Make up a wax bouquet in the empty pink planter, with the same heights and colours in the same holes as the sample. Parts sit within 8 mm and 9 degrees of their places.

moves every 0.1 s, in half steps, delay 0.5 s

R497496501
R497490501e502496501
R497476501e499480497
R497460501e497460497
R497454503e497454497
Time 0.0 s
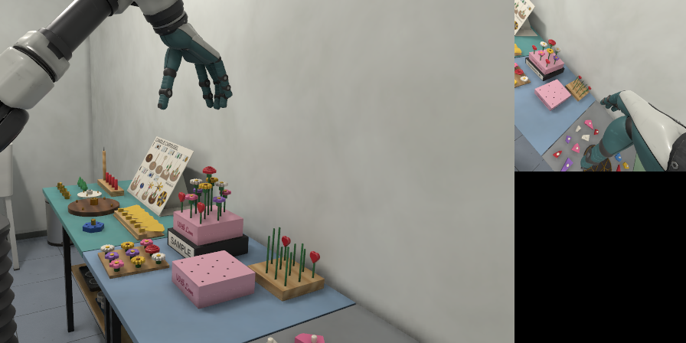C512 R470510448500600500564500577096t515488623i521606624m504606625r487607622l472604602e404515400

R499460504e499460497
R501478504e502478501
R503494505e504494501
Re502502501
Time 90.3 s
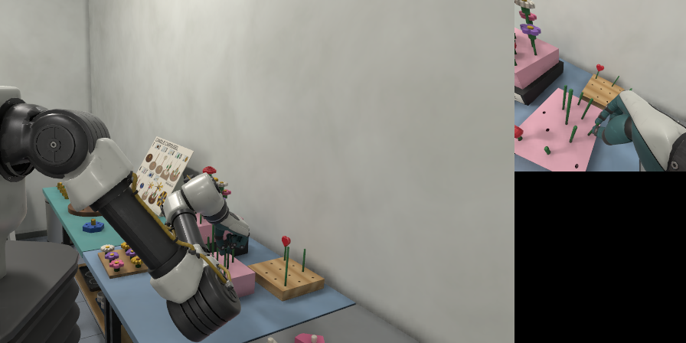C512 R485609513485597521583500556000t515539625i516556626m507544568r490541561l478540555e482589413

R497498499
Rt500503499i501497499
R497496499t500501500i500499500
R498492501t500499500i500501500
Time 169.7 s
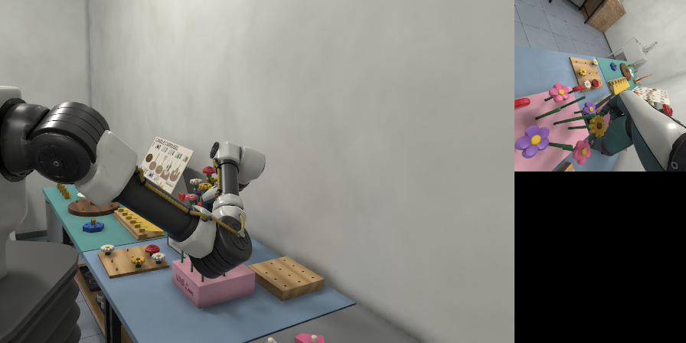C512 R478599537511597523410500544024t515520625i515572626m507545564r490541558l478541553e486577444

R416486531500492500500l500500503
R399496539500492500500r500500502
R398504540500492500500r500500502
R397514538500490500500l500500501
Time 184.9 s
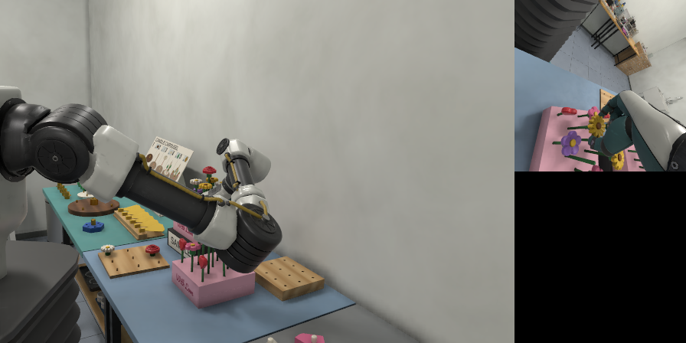C512 R474599516499597526400500493025t515518625i515572626m507545564r490542558l478541552e499567432

R421486525497514502500m499500503r500500502
R402506528494520501500r500500502l500500501
R394520526492524503500l501500501
R392528522492524503500r500500502
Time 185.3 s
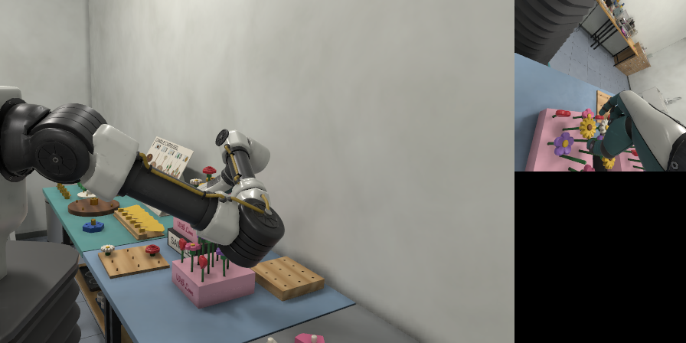C512 R472592517499597526400500494034t515513625i515580626m507543570r490541561l478540556e500565433

R394532523492524503500r500499501
R397534528492526503500r500499501l500499501
R401536533494526501500r500499501
R403536541492526503500
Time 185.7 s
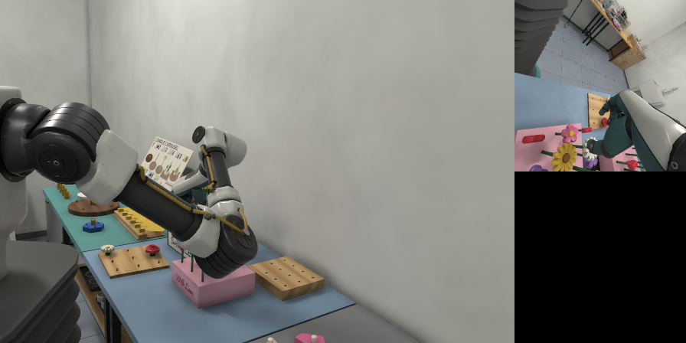C512 R455591522500598522400499505033t515513625i515580626m506543574r490541564l478540558e488576442

R409534551492526503500
R416536562494526501500
R422536572494526501500
R428536578494526501500
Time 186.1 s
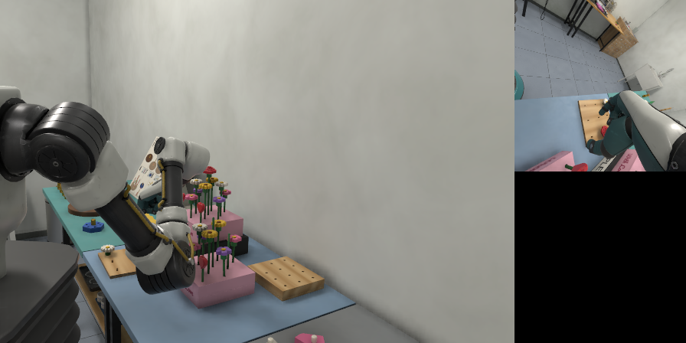C512 R433598528501599515403497524033t515513625i515580626m506543574r490541566l479540559e459592451

R432536580494526501500
R435538581494526501500
R435540578494524501500
R439546568497520502500
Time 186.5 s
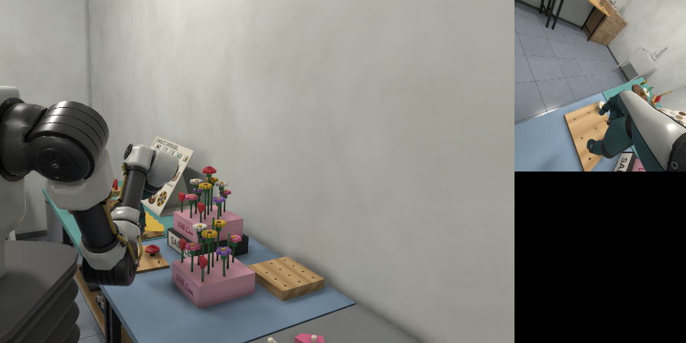C512 R414607540501600509410497543033t515513625i515580626m506543574r490540566l478539559e429594457

R447548554500514500500
R466540533502508499500
R483530515
R496516505
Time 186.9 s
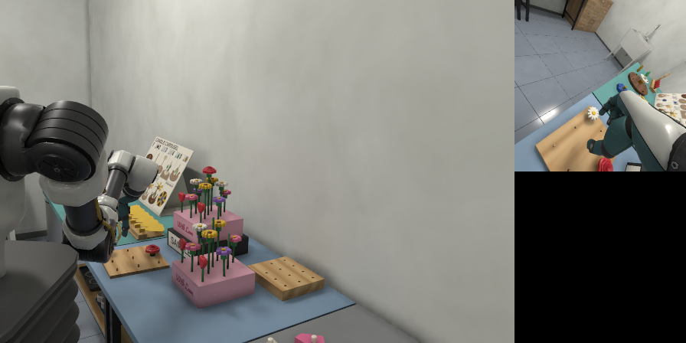C512 R399615557500600502419499559033t515513625i515580626m506543574r490540566l478539559e415586466

hold
hold
hold
R499498498
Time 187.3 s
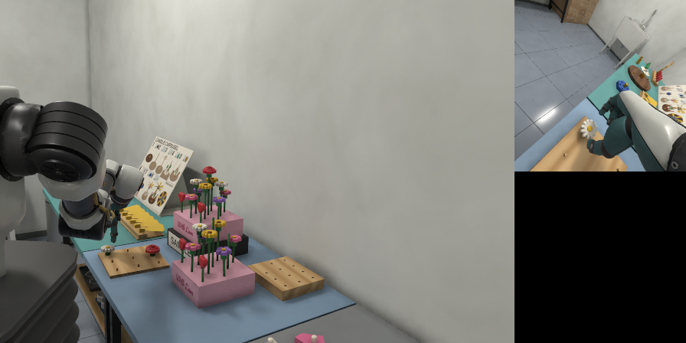C512 R389626567500600499425501566033t515513625i515580626m506543574r490540566l478539559e410576474

hold
R499498498
R499498498
R499498498
hold
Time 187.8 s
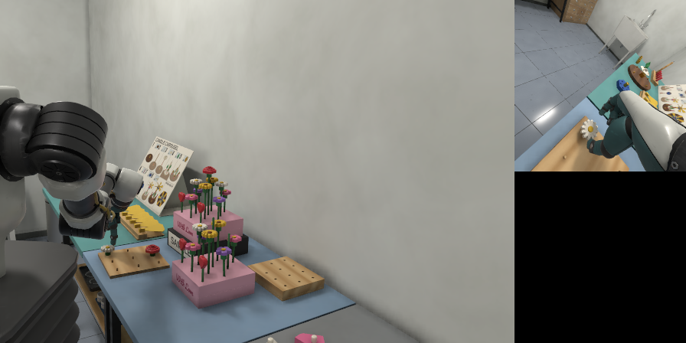C512 R389627567500600500425500566033t515513625i515580626m506543574r490540566l478539559e410576474

hold
R500506496
R500516496
R500522496
R501524497t500505500i500495500
R501522497
R498516497t500505500i500495500
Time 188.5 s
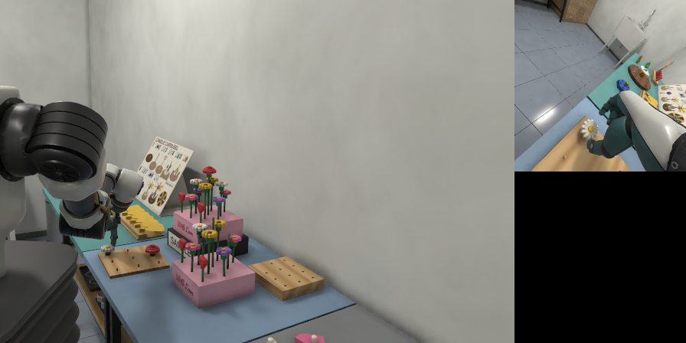C512 R389627567500600500425500566033t515513625i515580626m506543574r490540566l478539559e410576474

Rt500505500i500494500
R498500497t500505500i500494500
Rt500505500i500494500
Rt500501500
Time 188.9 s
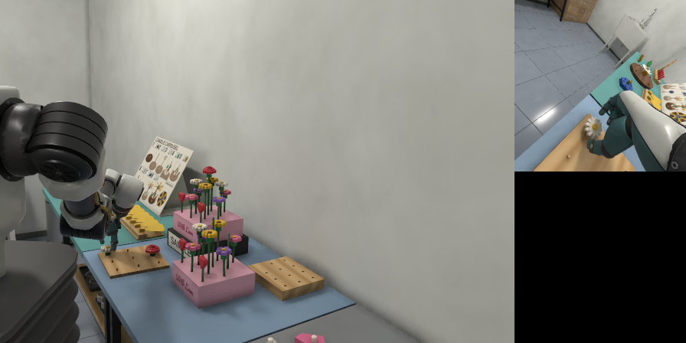C512 R389632567500600500425500566032t515514625i515579626m506543574r490540566l478539559e411576474

Rt500504499i500494499r500500499
Rt500508498i501492498m501500497r500500497l501500498
hold
Rt501509498i501491498m500500497r500500497l501500497
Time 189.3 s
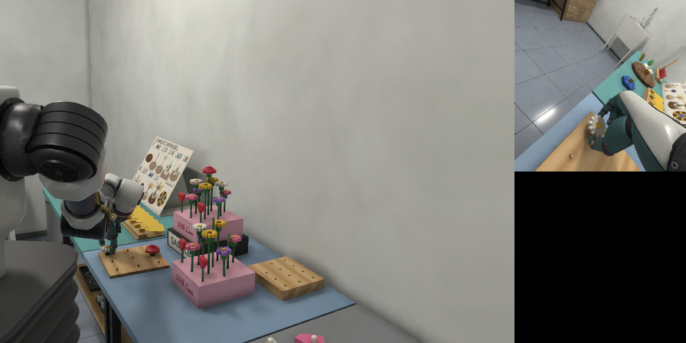C512 R389634567500600500425500566022t515521625i515572626m506543574r490540566l478539559e411576474

R499494498m500500497r500500497
R499480498m500500497r500500497l500500498
R499462498500502500500m500500497r500500497l500500498
R506440494500504500500
R519420488500508500500m500500497r500501498l500501498
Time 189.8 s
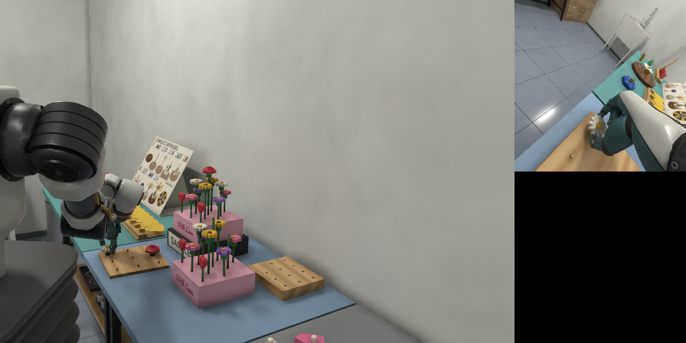C512 R389635567500600500425500566020t515522624i515570625m507543571r490540563l479539557e411576474

R541412479500514500500
R562416471498522501500
R577428464498526501500m500501499r499501499l500501499
R586438461499528498500
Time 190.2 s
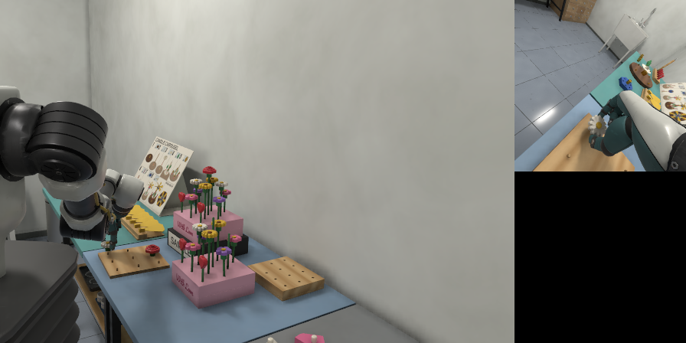C512 R390628566500600500426500567020t515522624i515570625m506543567r490540560l479539554e410577473

R592450459499528498500
R596454457498530501500
R597458456498530501500
R597458456499528498500
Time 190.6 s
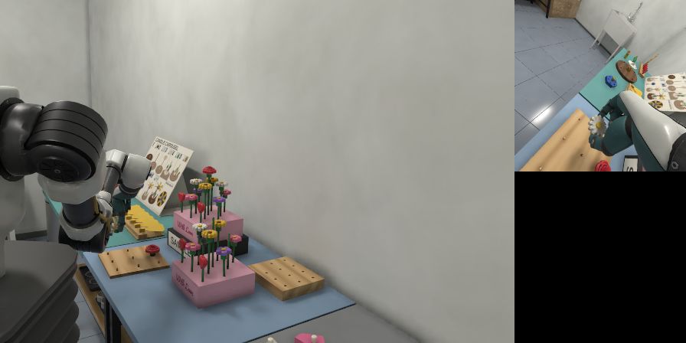C512 R400612562499600501435499576020t515522624i515570625m507543565r490541558l479541553e412582469

R597458456499528498500
R596460457499528498500
R593460456500528500500
R593458456498528501500
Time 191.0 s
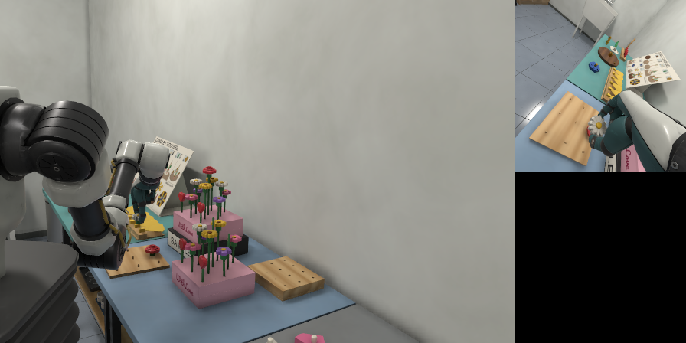C512 R423601552499600501455499589020t515522624i515570625m506544565r490542558l478541552e425590463

R594458458498528501500
R596458457499528498500
R596462454499528498500
R596468454500528500500
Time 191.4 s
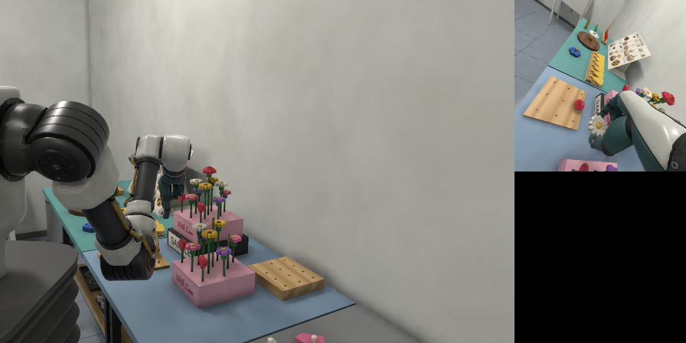C512 R445592543500600501475499597020t515522624i515570625m506544565r490542558l478541552e443592458

R591484458500526500500
R583502463500522500500
R562526471500514500500
R540546480500508500500
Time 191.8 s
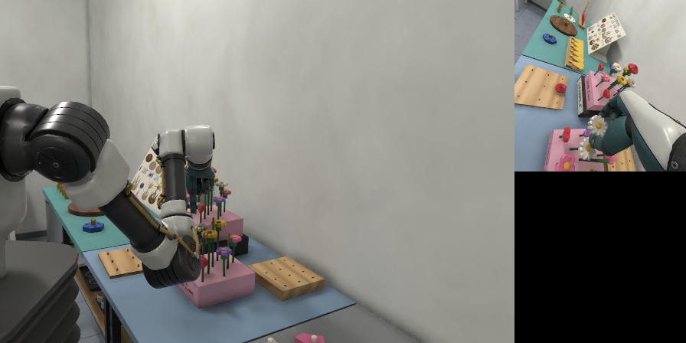C512 R463585535500600500493500600020t515522624i515570625m506544565r490542558l478541552e461590452

R520550490
R505538497500502500500
R498520501
hold
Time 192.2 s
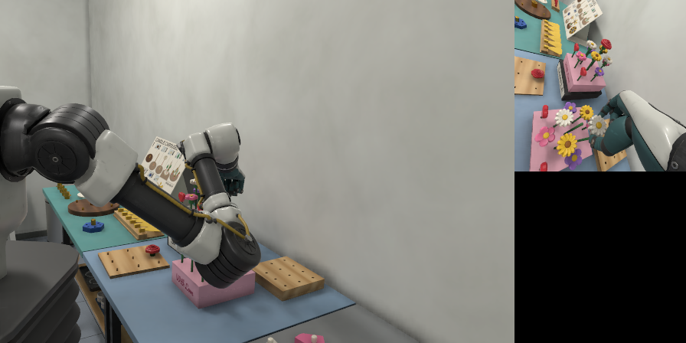C512 R483584526500600500511500599020t515522624i515570625m506544565r490542558l478541552e490577436

hold
hold
hold
hold
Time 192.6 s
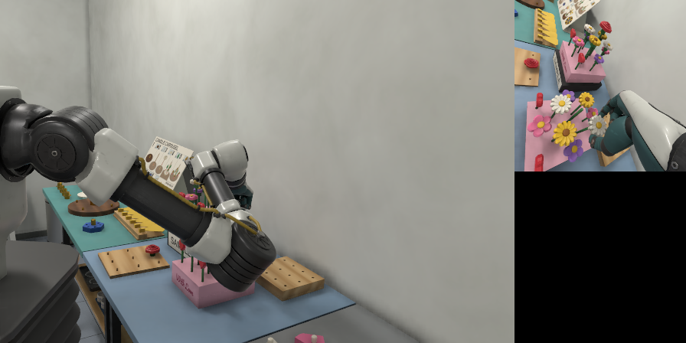C512 R486594524499600500514500599020t515522624i515570625m506544565r490542558l478541552e496573426

hold
Rt499508499r500501499
R496496500
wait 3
R498500501
R498504504t502509499
